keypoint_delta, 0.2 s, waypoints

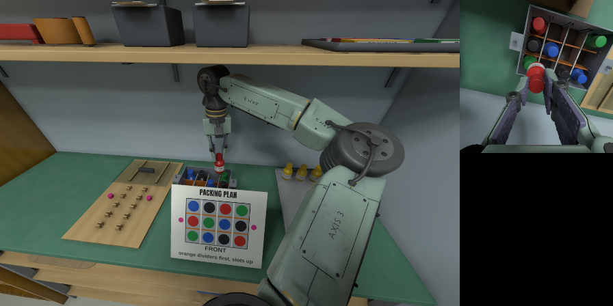R -39 345 458, 1 100 -1, -99 1 -14, 22. Base. Camera 526, 0 60 80, 100 0 0

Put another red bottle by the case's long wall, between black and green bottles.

R478501504492500502504500499 B500500500
